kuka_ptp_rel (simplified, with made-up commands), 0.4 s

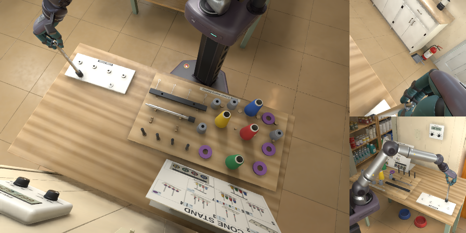R joints 20 42 -7 69 -15 37 33, 658 -303 238, -1 1 -100, 68 -73 -1, 7, tips 15 35 125, 21 60 127, 4 54 126, -13 51 122, -27 54 109. Torso joints 755. Base. Camera 764 361 871, -27 -20 -94, -65 76 2

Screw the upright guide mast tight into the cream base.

PTP_REL {A1 -6.01, A2 0.94, A3 -7.34, A4 -1.06, A5 -1.41, A6 2.78, A7 11.15}
GRIP(0.0)
SET_thumb({thumb_x 0.4, thumb_y 10.3, thumb_z -4.6})
SET_index({index_x -0.3, index_y -5.3, index_z -2.1})
SET_middle({middle_x 0.5, middle_y -3.5, middle_z -2.3})
SET_ring({ring_x 0.0, ring_y -1.0, ring_z 0.1})
SET_little({little_x -0.1, little_y -1.3, little_z 0.1})
